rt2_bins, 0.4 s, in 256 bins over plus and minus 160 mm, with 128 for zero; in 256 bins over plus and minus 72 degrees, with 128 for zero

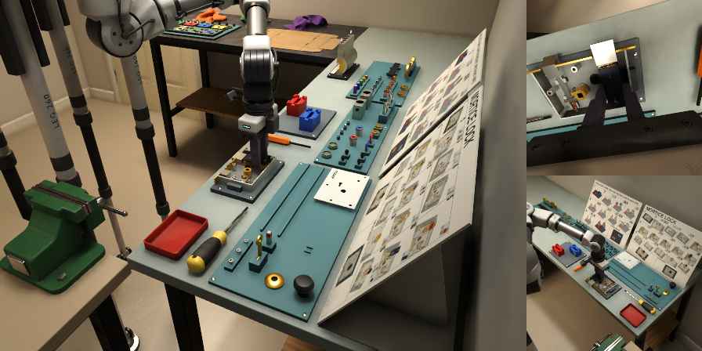R 609 7 33, 0 0 -100, 2 100 0, 27. Camera 967 -723 529, -36 75 -56, 91 42 -2

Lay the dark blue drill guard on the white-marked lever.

0 128 128 127 128 128 128 157
